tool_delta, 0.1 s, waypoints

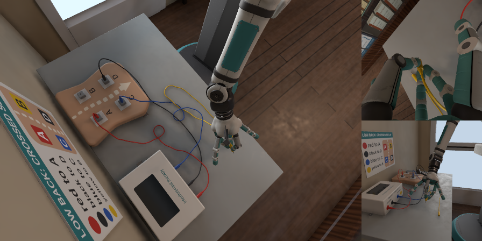R 269 703 116, 37 74 -56, -36 67 65, 7, tips 0 -17 146, 90 -29 145, 6 6 147, -6 6 147, -99 -32 141. Base. Camera 804, 11 95 28, 99 -11 0

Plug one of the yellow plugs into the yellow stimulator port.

R528498470482523523493t500505498i499500500m495497497r505496497l499500500 B500500500
